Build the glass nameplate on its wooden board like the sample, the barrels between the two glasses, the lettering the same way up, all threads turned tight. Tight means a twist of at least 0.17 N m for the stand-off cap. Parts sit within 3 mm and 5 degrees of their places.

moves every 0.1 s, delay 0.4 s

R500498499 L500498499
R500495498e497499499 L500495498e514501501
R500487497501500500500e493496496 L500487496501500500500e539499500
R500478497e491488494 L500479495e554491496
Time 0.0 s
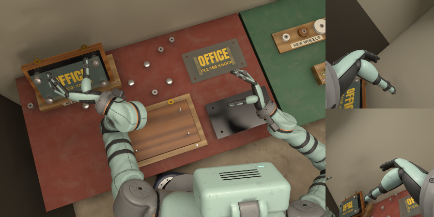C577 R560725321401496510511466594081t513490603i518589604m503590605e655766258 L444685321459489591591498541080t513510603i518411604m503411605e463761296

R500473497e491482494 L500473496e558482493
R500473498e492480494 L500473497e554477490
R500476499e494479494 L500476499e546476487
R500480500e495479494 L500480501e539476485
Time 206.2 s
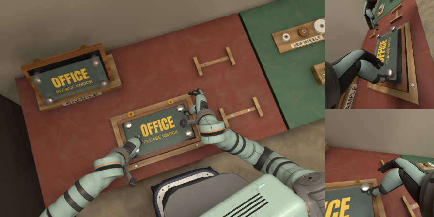C577 R529763319457589517528496596058t513505605i517575606m503578605e598770270 L483767279500600500448501414028t513481605i518440605m503440605e420723205

R498498499502483495500t500501500i500499500m500499500
R499498500501483495500t500505500i500496500m500498500
R499498499501483494500t500501500i500499500m500499500
R498498499502483495500t500505500i500496500m500497500
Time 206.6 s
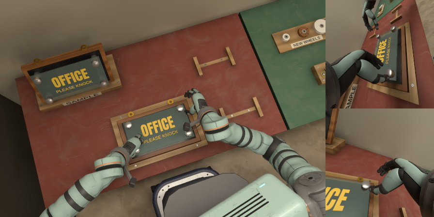C577 R528763318462592510503491600041t513513604i518567605m504567605e605767279 L483767279500600500448500414028t513481605i518440605m503440605e420723205

R498498499502483495500t500498500i501500500m500499500
R498498499502483494500i500501500
R498498499502483494500i500501500m500501500
R499498499502483495500
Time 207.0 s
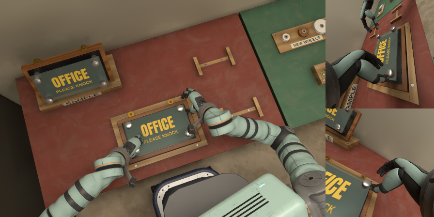C577 R527763318469595503476489596035t513516605i518564605m504564605e611761287 L483767279500600500448500414028t513481605i518440605m503440605e420723205

R499498499502483495500
R499499499502483495500
R498499499502483495500
R498499499502483494500
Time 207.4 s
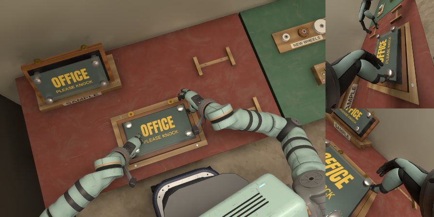C577 R526763318477597499450489586036t513515605i518564605m504563605e615756294 L483767279500600500448500414028t513481605i518440605m503440605e420723205

R498498499502483494500
R499498499502484495500
R499499499502484495500
R499499499502485495500
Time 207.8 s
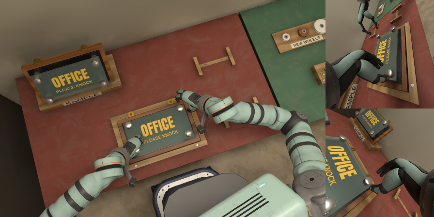C577 R525763318486599498428491569037t513514605i518564605m504564605e617750298 L483767279500600500448500414028t513481605i518440605m503440605e420723205

R499500499501487496500
R498503498501492497500
R496506497501497499500
R497503498500499500500
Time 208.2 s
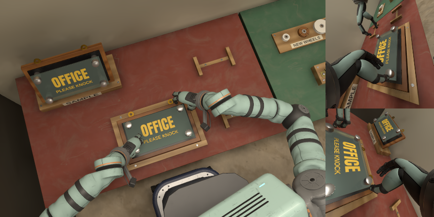C577 R524763317495600499413497548037t513514605i518564605m504564605e616745303 L483767279500600500448500414028t513481605i518440605m503440605e420723205

hold
hold
R498502505t500503500i500497500m500497500
R495506512i500498500m500499500
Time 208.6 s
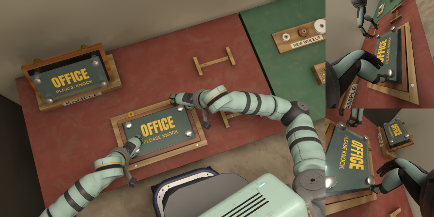C577 R523765317500600500407500536037t513514605i518564605m504564605e615744304 L483767279500600500448500414028t513481605i518440605m503440605e420723205

R494509514t500507499i500496499m500498499
R494511512t500501500i500499500m500499500
R497512506t500503500i500497500m500498500
R500512499t500500501i500499500
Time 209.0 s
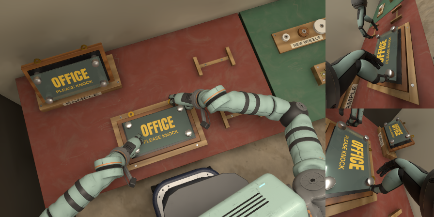C577 R522766318500600500407500536036t513515605i518563605m504564605e614744304 L483767279500600500448500414028t513481605i518440605m503440605e420723205

R503507488t500502500m500499500
R503502480t500499500m500499500
R495499479
R489498481
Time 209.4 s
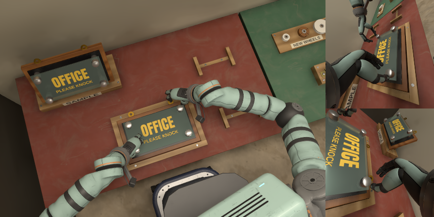C577 R519771323500600500407500536030t513519604i518561605m504561605e612746303 L483767279500600500448500414028t513481605i518440605m503440605e420723205

R505498478t509506500
R524498478t508509499
R521499497t502504499
R510499517t499501500
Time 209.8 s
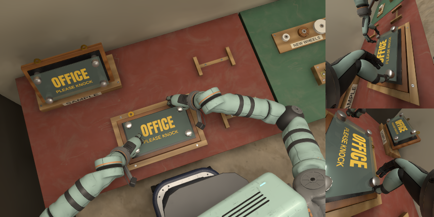C577 R520774317500600500407500536034t505513604i518560605m504560605e612748301 L483767279500600500448500414028t513481605i518440605m503440605e420722205

R512499526
R515499524m499493499
R496499519i499495500m499493499
R474498511i499492499m499498499
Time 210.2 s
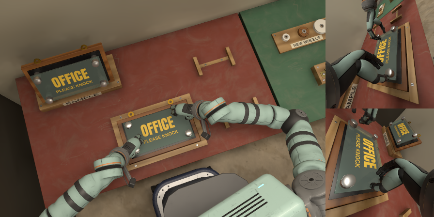C577 R524774311500600500407500536029t515519604i518560605m505563606e617749299 L482767278500600500448501414028t513481605i518440605m503440605e420723205

R479498496m499500500
R493498484i500499500m500501500
R493498481i500501500
R490498482t507504500
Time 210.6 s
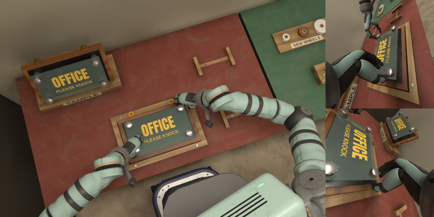C577 R525774321500600500407500536029t513519604i518562605m504559605e618747301 L483767279500600500448500414028t513481605i518440605m503440605e420723205

R506498479t509508500e505508493
R524498478t507511499
R521498497t502504499
R510498518t499500500
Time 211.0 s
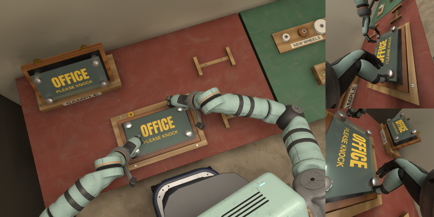C577 R519774317500600500407500536034t506513604i518559605m503559605e612747302 L483767279500600500448500415028t513481605i518440605m503440605e420722205

R512499525
R515499523m499493499
R496499519i499495500m500493499
R474499511i499492500m500498500
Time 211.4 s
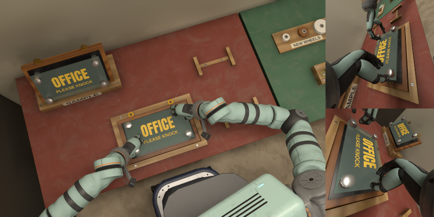C577 R524774311500600500407500536028t515521604i518560605m504564606e617750299 L482767278500600500448501414028t513481605i518440605m503440605e420723205

R478498497
R493498485i500499500m500501500
R493498481m500501500
R490498481
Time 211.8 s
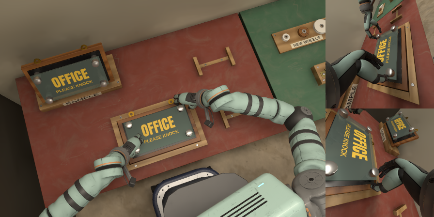C577 R525774321500600500407500536029t513519604i518562605m503559605e618747301 L483767279500600500448500414028t513481605i518440605m504440605e420723205

R506498478t509508500
R524498478t508511500
R521499497t502504500
R510499518t499500500
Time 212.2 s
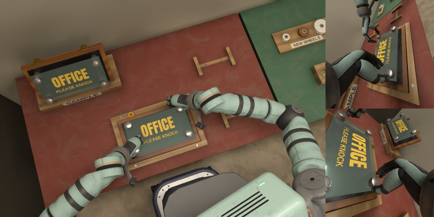C577 R519774317500600500407500536034t506512604i518560606m503559605e612748302 L483767279500600500448500415028t513481605i518440605m503440605e420723205

R512499525
R515499523m499493498
R496499518m500493498e490499503
R474499513i499491499m500498500
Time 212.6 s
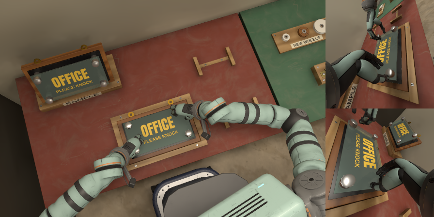C577 R524774311500600500407500536029t515520605i518559605m504564606e618749300 L482767278500600500448501414028t513481605i518440605m503440605e420723205

R476498506i500497500m500501501
hold
Ri500501500m500501500
R500498499
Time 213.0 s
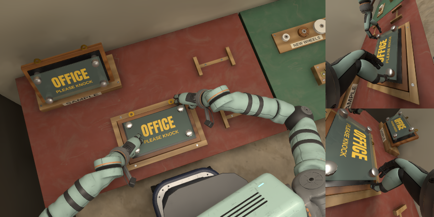C577 R525774320500600500407500536028t513519605i518562606m503559605e618747301 L483767279500600500448500414028t513481605i518440605m503440605e420723205

R501498498t502502500
R502498490t502503500
R502498482
R495499481t506502500
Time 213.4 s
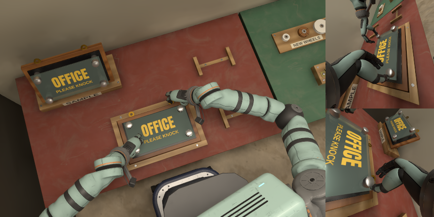C577 R519774322500600500407500536029t511517605i518559606m503560605e612747302 L483767279500600500448500414028t513481605i518440605m503440605e420723205

R490498481t508503500
R506498477
R523498477t511512499
R520499496t503504499
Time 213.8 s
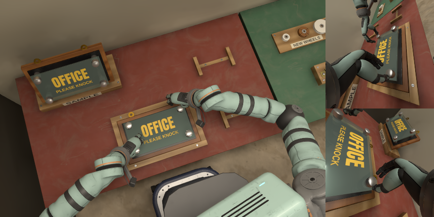C577 R520774319500600500407500536029t506518604i518560605m503560605e613747302 L483767279500600500448500414028t513481605i518440605m503440605e420723205

R510499518t499500500
R512500526t497498500
R515500523m499493499
R496499518m500494498
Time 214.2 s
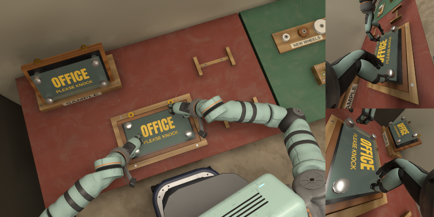C577 R523774310500600500407500536028t514520604i518560605m503560605e616749299 L483767278500600500448501414028t513481605i518440605m503440605e420723205

R474498512i499492499m500499500
R478498497
R493498485i500499500
R493498481
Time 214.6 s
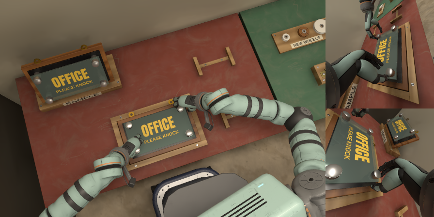C577 R527774318500600500407500536031t513520604i519566606m503560605e620747301 L482767279500600500448500414028t513481605i518440605m503440605e420723205

R490498482i500501500
R506498478t509508501e506508492
R524499477t509512500
R521499496t503505500
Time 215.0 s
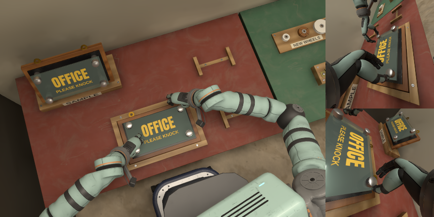C577 R520774319500600500407500536029t506517604i518559605m503559605e613747302 L483767279500600500448500415028t513481605i518440605m503440605e420723205

R510499518t500501500
R512500526t498499500
R515500523m499493498
R496499518t499499500m499494498
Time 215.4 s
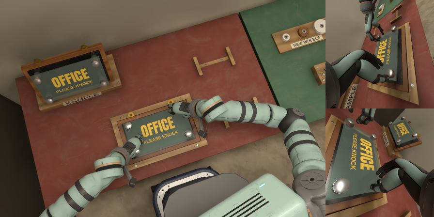C577 R523774310500600500407500536028t513519605i518560605m504560606e616749299 L483767279500600500448501414028t513481605i518440605m504440605e420722205

R474498511i499492499m500499499
R478498497i500497500m500501500
R493498485i500499500
R493498482
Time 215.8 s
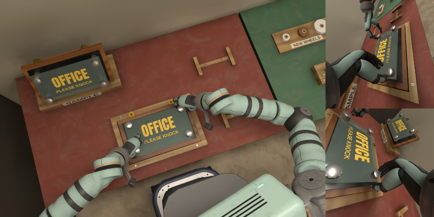C577 R527774319500600500407500536031t513520605i519566606m504560605e620747300 L482767279500600500448500414028t513481605i518440605m503440605e420723205

R491498482
R506498477t509508500
R524498477t510512499
R521499497t504505499
